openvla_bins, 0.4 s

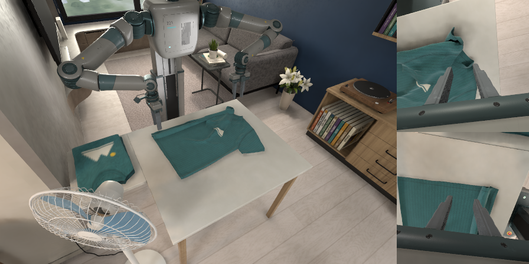R -235 -40 1184, 3 79 61, -50 -52 69, 49. L 272 -249 1420, 3 79 62, 92 -27 30, 47. Base. Camera 968, 3 -72 -70

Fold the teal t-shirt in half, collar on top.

141 132 107 130 127 127 98 136 127 112 130 85 97 100 128 128 128
